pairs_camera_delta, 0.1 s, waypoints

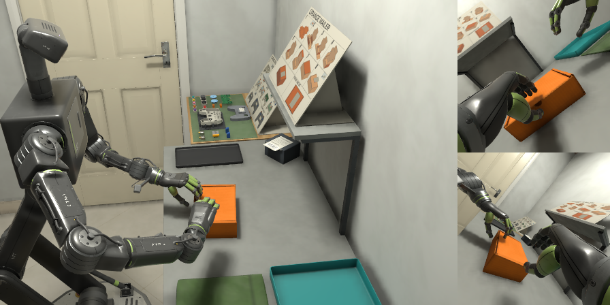R -79 207 1461, 18 24 95, 11 -97 22, 45, tips 15 17 124, 21 77 125, 4 77 125, -12 78 122, -27 80 109. L -134 175 1660, 58 76 31, -79 42 45, 40, tips 15 -19 125, 21 -74 126, 4 -73 125, -12 -75 121, -27 -77 109. Base. Camera 1850, -1 -86 -52

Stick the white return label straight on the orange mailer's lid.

R: position x=+0 y=+1 z=+0 grip=-1 thumb thumb_x=+0 thumb_y=+0 thumb_z=+0 index index_x=+0 index_y=+0 index_z=+0 middle middle_x=+0 middle_y=+1 middle_z=+0 ring ring_x=+0 ring_y=-1 ring_z=+0 little little_x=+0 little_y=+0 little_z=+0 | L: position x=-10 y=-65 z=+10 rotation rx=+0.3 ry=+0.3 rz=-0.3 grip=+1 thumb thumb_x=+0 thumb_y=+0 thumb_z=+0 middle middle_x=-1 middle_y=-1 middle_z=+0 ring ring_x=+0 ring_y=+0 ring_z=+0 little little_x=+0 little_y=+0 little_z=+0 | base forward=+0 left=-1 turn_left=+0.0
